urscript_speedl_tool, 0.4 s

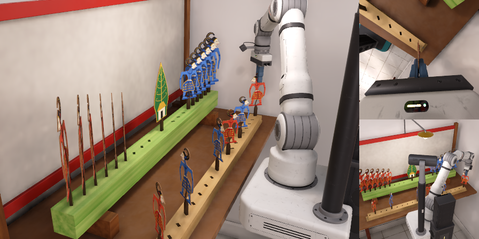R 357 453 1591, 0 100 0, -27 0 96, 2. Base. Camera 1468, 0 38 93, 100 0 0

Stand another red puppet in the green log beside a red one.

speedl(in_tool([0.027, -0.016, -0.151, 0.00, 0.02, -0.07]), a=5)
rq_move(255)
set_base([0.000, 0.000, 0.000])
